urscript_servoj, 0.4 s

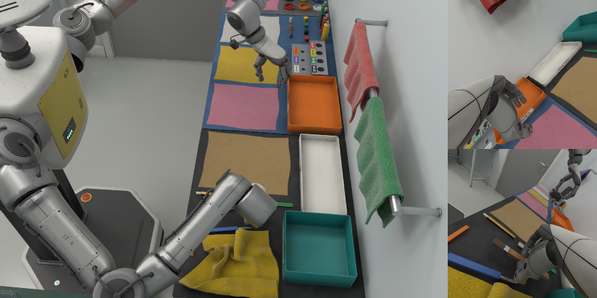R joints 49 47 -39 101 91 -77 -38, 625 -156 31, -1 -1 -100, 0 100 -1, 1, tips 18 39 122, 19 64 124, 7 48 70, -11 45 62. L joints 81 74 -77 93 -96 51 -155, 679 271 153, 0 0 -100, -96 28 0, 44, tips 14 -20 134, 25 -81 135, 6 -81 135, -11 -82 131. Torso joints 592. Base. Camera 608 -766 1036, -5 64 -77, 100 7 0
servoj([0.8575, 0.8120, -0.6765, 1.7599, 1.5917, -1.3513, -0.6705]) # right
rq_move(253) # right
set_thumb([0.018, 0.039, 0.122]) # right
set_index([0.019, 0.064, 0.124]) # right
set_middle([0.007, 0.048, 0.070]) # right
set_ring([-0.011, 0.045, 0.062]) # right
servoj([1.4148, 1.2892, -1.3492, 1.6199, -1.6725, 0.8888, -2.7006]) # left
rq_move(146) # left
set_thumb([0.014, -0.020, 0.134]) # left
set_index([0.025, -0.081, 0.135]) # left
set_middle([0.006, -0.081, 0.135]) # left
set_ring([-0.011, -0.082, 0.131]) # left
set_torso([0.592])
set_base([0.000, 0.000, 0.0000])

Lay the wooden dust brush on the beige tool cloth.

servoj([0.8631, 0.8112, -0.6755, 1.7612, 1.5904, -1.3522, -0.6560]) # right
rq_move(255) # right
set_thumb([0.019, 0.043, 0.121]) # right
set_index([0.020, 0.060, 0.122]) # right
rq_move(145) # left
set_ring([-0.011, -0.081, 0.131]) # left
set_base([0.000, 0.000, -0.0003])
